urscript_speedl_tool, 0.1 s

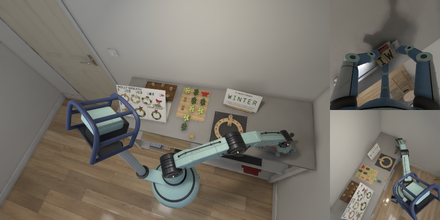R 587 1383 361, 30 95 -4, 19 -10 -98, 43, tips 0 -22 144, 36 21 147, -21 13 146. Base. Camera 2266, -15 87 47, 99 17 0

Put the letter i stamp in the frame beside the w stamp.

speedl(in_tool([0.000, 0.000, 0.000, 0.00, 0.00, 0.00]), a=5)
rq_move(204)
set_thumb([0.000, -0.022, 0.025])
set_index([0.000, 0.000, 0.000])
set_middle([-0.011, 0.020, 0.017])
set_base([0.000, 0.000, 0.00])
